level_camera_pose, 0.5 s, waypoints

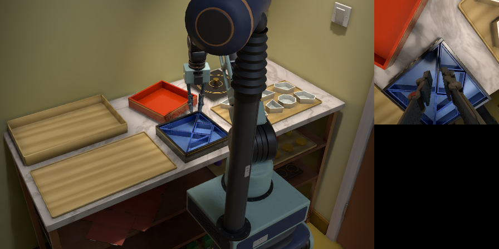R 41 904 1411, -1 100 0, 99 1 14, 22. Base. Camera 1830, 0 58 82, 100 -1 0
R510726603499600500599501514022 B500500500

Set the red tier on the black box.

R499728622497600502587503451022
